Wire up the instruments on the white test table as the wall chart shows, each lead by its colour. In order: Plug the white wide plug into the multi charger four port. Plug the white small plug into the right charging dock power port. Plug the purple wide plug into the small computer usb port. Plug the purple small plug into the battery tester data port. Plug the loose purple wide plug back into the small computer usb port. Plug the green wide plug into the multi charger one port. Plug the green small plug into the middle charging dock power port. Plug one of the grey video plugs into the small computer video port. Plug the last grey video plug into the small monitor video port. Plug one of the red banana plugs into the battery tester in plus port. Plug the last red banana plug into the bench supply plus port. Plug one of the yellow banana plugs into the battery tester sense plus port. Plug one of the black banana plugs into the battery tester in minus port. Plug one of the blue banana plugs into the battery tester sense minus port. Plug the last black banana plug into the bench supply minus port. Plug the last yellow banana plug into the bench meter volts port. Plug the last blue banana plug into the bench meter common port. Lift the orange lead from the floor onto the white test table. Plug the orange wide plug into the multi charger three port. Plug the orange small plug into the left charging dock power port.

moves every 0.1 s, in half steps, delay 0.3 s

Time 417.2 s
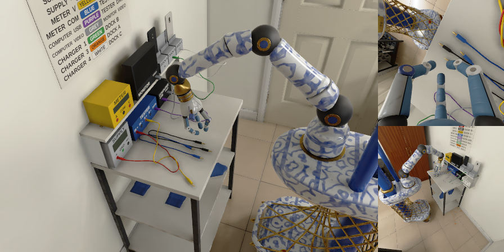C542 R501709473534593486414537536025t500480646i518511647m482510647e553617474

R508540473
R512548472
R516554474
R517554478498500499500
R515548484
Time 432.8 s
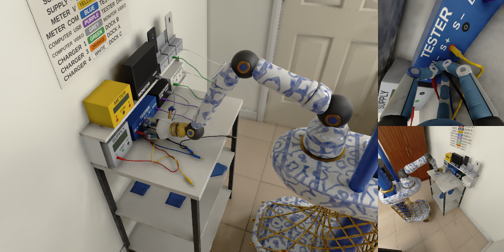C542 R440724493412526540524597489003t500495642i509492642m498512643e541641479

R509502495500498503500i501505501m492498502
R518504494503496505500e503506515
R524506496504494508500e507508523
R524506496502494507500m499500500e507512526
R515504497t500500499m503500499
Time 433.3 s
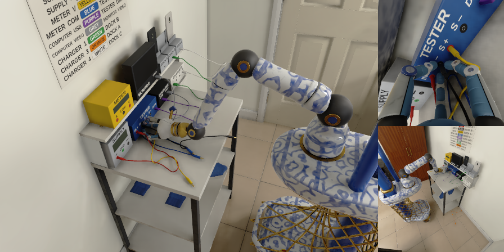C542 R441724493412525540523597490020t500483647i515508647m482508647e541641479

Rm505500499
hold
Rm503500499
hold
R496500502
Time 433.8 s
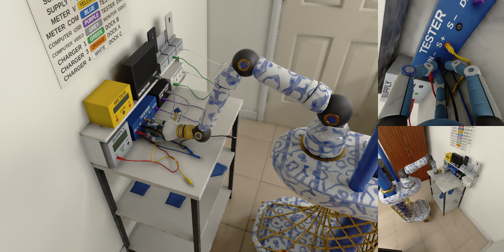C542 R445725492410521537520598492019t500483646i515509647m483508647e542642484

R491500505e503510515
R489498507500498500500e505514522
R493498509e507512521
hold
hold
hold
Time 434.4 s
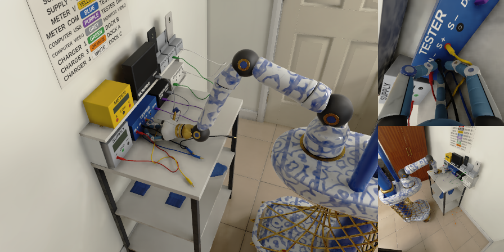C542 R444725493410521537520598492018t500483646i515509647m485508646e543644486

R498500499499500502500t500504500i495497500m504498500
hold
Rt500504500m504498500
Rt500504500i495497499m504498500
Rt500499500i495497500m504498500
Rm501500500
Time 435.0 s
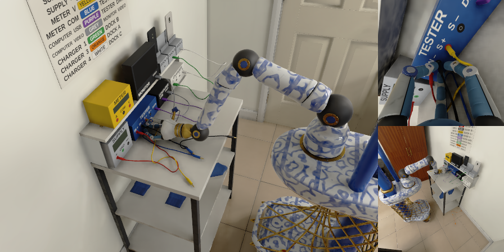C542 R443725494409521537519598492014t500485646i513508647m487507646e543645487

Rt500504499i497498498m504498498
Rt500508497i493496494m508495495
R500498500501498498500
Ri493496495
Ri493496496
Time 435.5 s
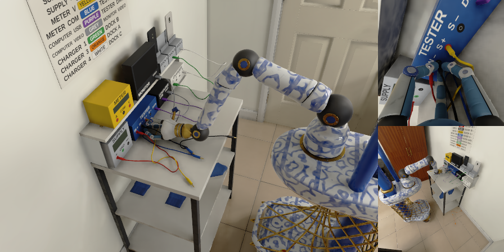C542 R443725494409521537519598492007t500486647i508505648m490506647e543645487

hold
Rm508496495
Rt500508496i490494494m511494493
R497500500t500515492i482490488m518490488
R496500502t500521488i475486481m525485481
R493500502t500521487m525485480
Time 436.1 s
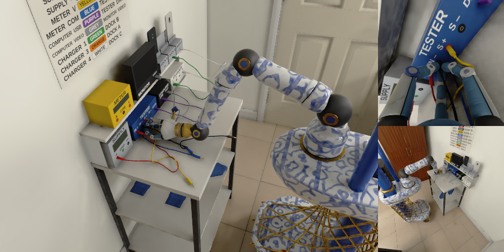C542 R443725494409521536520598493006t500488646i508505646m491506646e543644487

R492500504t500522486i473484478m528483477
R489500504t500523484i472483475m529482474
R488500506t500523485
R485500506
R484500508t500522486i473483477m528481475
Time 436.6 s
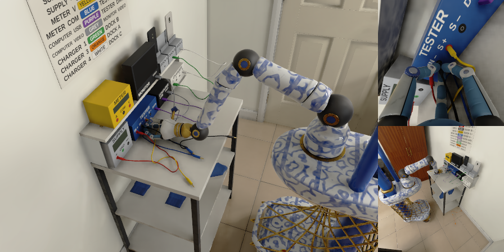C542 R442725494409521536520598493003t500490645i507505646m492506646e543645487

hold
R489502504
Ri472482475
hold
Ri472483476m528482476
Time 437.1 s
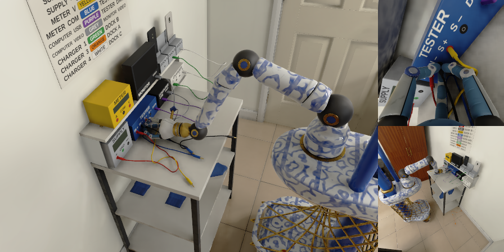C542 R441724494409521536520598493003t500490645i507505645m492507645e543645487

R496500502t500515491i480487484m520486484
R499500502t500501498i497497495m504496495
R500500500t500491502i509504501m492503501
R501500498t500490502i511505502m490504502
R505498497t500490502i511506502m489504502
R510498497t500496501m494502501
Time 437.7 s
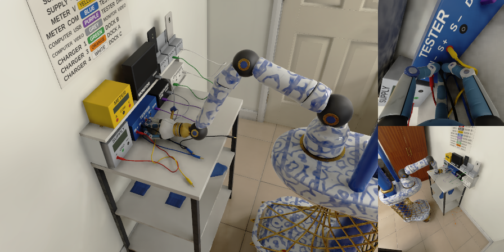C542 R441725494409521536520598493004t500489645i508505645m492506645e543645487

R514498496i502501500m499501500
R518496494t500501500
R526494490m501500500
R533492488503500500500
R532488489510498490500i499500501
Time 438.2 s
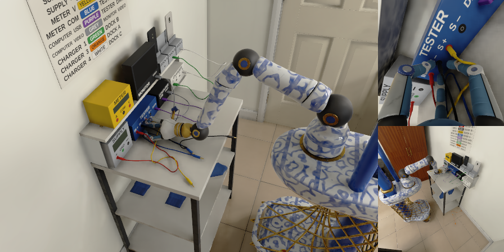C542 R443724493409521536520598493027t500479647i519511646m481510647e544644488

R527482491520496478500
R530472488533490465500i499500500
R534462483543484455500
R535458485547478451500e533404437
R534460483546474452500
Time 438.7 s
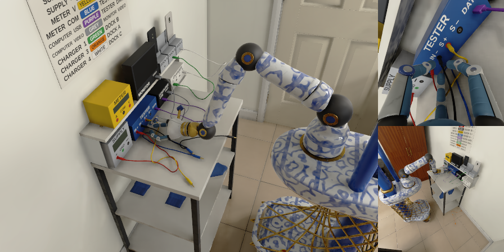C542 R450722491410524536524597498026t500479647i519511647m482511647e546637486

R531464481543470452500
R531470481541466451500
R528476481537460453500
R525482482533454455500
R522488482528452456500
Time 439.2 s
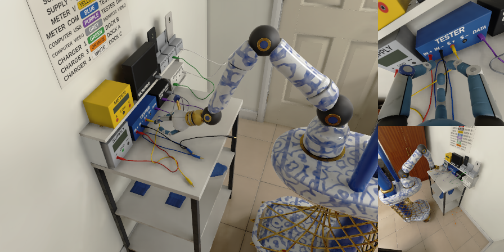C542 R460713486417546532556570544025t500479647i518511647m482510647e554615472

R521492481525452456500
R521496481521450458500
R519500482519450457500
R521502486518450458500
R521502483518450458500
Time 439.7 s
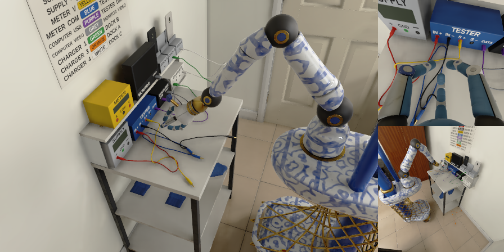C542 R466710481428567519551532580025t500479647i518511647m482510647e563604463

R521502486518450458500
R521502486516448457500
R522500485512446459500
R522498485510444459500e481522521
R524500483505442458500e476526524
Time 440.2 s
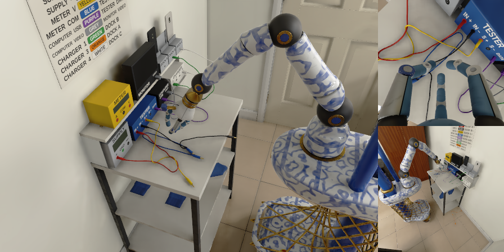C542 R473710476452587505515502599025t500479647i518511647m482510647e564603460

R525500484502440458500
R529500482494438459500
R531500481487438462500
R531500481481440462500
R529500482479442465500
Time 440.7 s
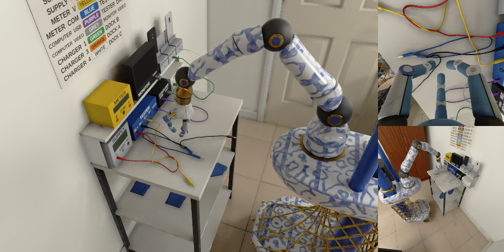C542 R481710472490599498458497591025t500479647i518511647m482510647e558608464

R525502484477452471500
R522502489477464477500
R515502491484476485500
R509500495489484491500
R505500497
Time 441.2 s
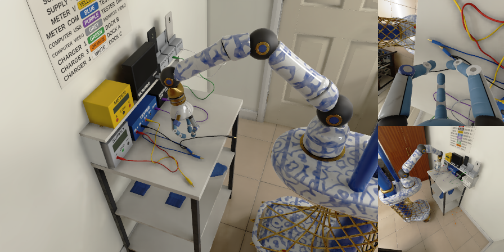C542 R490709467524596487421527556025t500479647i518511647m482510647e550619470

hold
hold
hold
R503512490500498500500
R506526477
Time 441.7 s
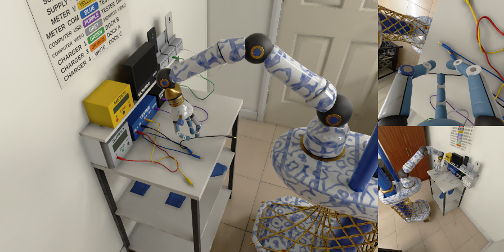C542 R493709465533593483417537542025t500479647i518511647m482510647e548623472

R512540466501496498500
R513548464501496498500
R516554467500496500500
R518554474
R518546481500498500500
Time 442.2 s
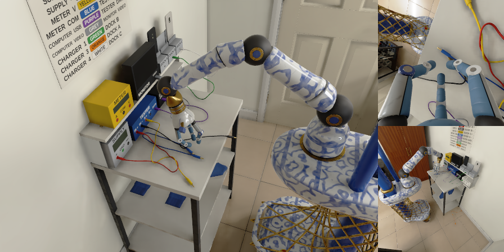C542 R494716460534593484417538541025t500479647i518511647m482510647e547623470

R514538488
R508526493
R505516497
hold
Ri501500501
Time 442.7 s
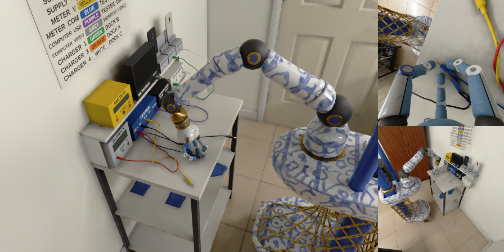C542 R498728455535592485416538539025t500479647i518511647m482510647e545626468

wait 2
R503504500t500506500i497499501m503499501
R503502500
Rt500506500i497499501m504499501
R502500501t500506499i496498500m504498500
Rt500506500i496498500m505498500
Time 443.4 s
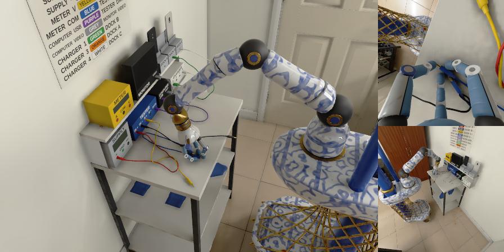C542 R499729455534593485416538539019t500483647i515508646m484508646e545626468

Rt500505500i496498500m505498500
Rt500505500i496498500m505498500
Rt500505500i500501500m500501500
Rt500503498i495498497m505498497
Rt500505496i492496495m508496495
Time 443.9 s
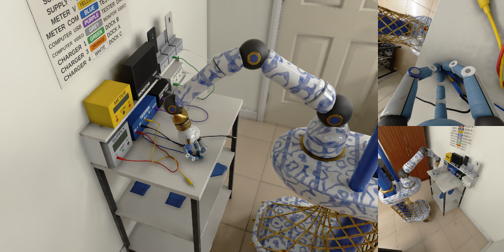C542 R499729455535593485416538539006t500491647i511506647m489505647e545626468

hold
Rt500505498i493497497
hold
hold
R500502500
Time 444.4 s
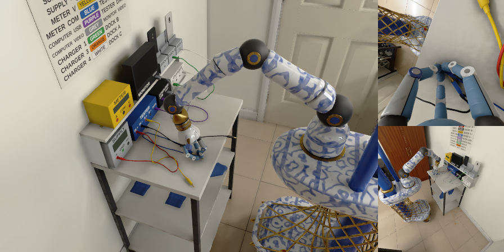C542 R499729455535593485416538539001t500494646i509504645m492504646e545626468

hold
hold
R504494498
R512486497
R532482492502498504500
R553484488502498507500
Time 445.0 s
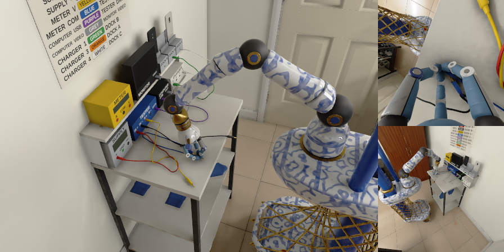C542 R499729455535593485416538539001t500494646i509504646m492504646e545626468

R572490483504496511500
R582496481504496514500
R586502479504496514500
R583508479506496512500
R575514480504496511500
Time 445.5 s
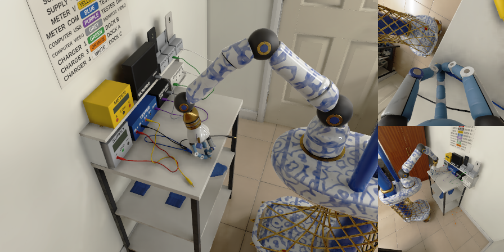C542 R509726453530594487414533539001t500494646i509504646m492505646e553615467

R563516481504496508500
R544514486
R527510491
hold
hold
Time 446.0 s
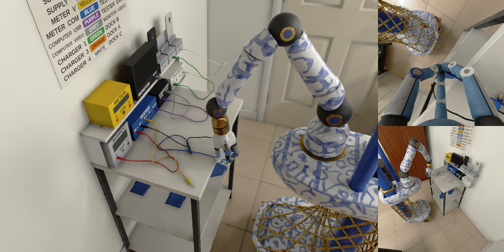C542 R529729448519598492409521537001t500494646i509504646m492505646e565603462

R500500500
hold
hold
hold
hold
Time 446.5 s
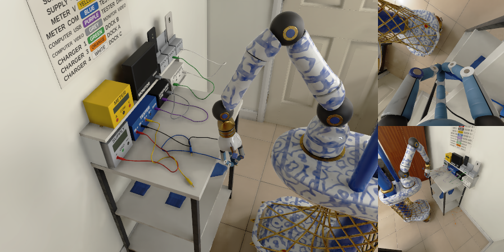C542 R532730446519598493409521536001t500494646i509504646m492505646e566602461

hold
R500500500499500502500t500503498
R497498500500500503500t500498499i498499498m502499498
Rt500490500i505503500m495503500
R496498502502500504500t500486501i509506501m491506501
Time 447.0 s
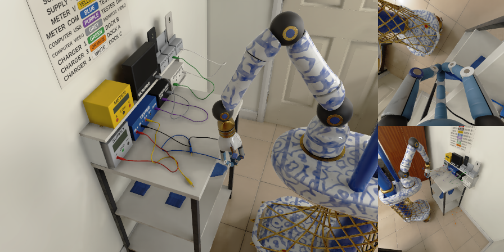C542 R532730446519598493409521536001t500494646i509504646m492505646e566602461

R492496504504500508500
R486492504504500514500
R481490508505500517500
R477488510507500521500
R478490508509500520500
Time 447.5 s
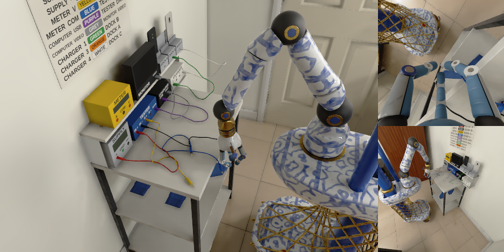C542 R531730447517598493409518536017t500483646i514508646m486508646e567601461

R479490507508500519500
R488494506504500511500
R495496503
hold
hold
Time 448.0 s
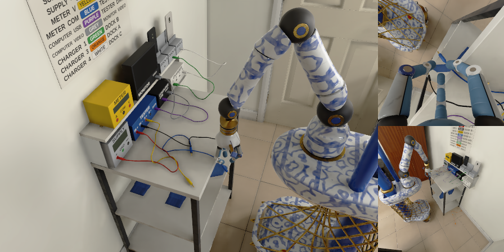C542 R525727449499600500407499537025t500480647i518510647m483510647e571598457

hold
hold
R501516498502502504500
R501532498504502508500
R501546498504500511500
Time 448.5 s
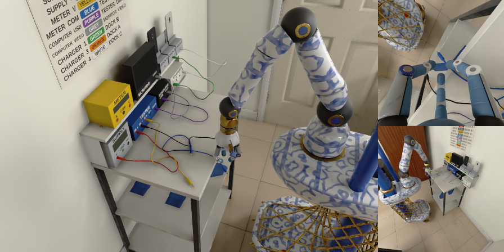C542 R524727449497600500407497537025t500480647i518510647m483510647e572597457

R500550500504500511500
R498548499
R498540499
R499526502
R499516502
